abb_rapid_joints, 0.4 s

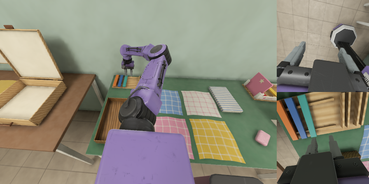R joints 57 116 95 73 -43 -84 68, 186 -770 138, 0 0 -100, -100 0 0, 34. L joints 92 113 121 124 -1 -159 85, 271 471 352, 0 0 -100, 0 -100 0, 94. Torso joints 753. Base. Head -86 48. Camera 55 -78 688, 5 -67 -74, -100 -7 0
T_ROB_R: MoveAbsJ [56.7,116.0,94.8,72.5,-43.5,-84.3,67.6], vmax, fine, tool0;
T_ROB_R: g_MoveTo 34.3;
T_ROB_L: MoveAbsJ [91.8,113.1,120.7,124.2,-1.3,-159.0,85.2], vmax, fine, tool0;
T_ROB_L: g_MoveTo 94.0;
Set_torso [753.3];
Set_base [0.0,0.0,0.0];
Set_head [-86.0,48.0];

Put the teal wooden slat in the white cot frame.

T_ROB_R: MoveAbsJ [57.2,100.5,91.1,54.5,-42.7,-81.0,62.0], vmax, fine, tool0;
Set_base [0.2,0.0,0.0];
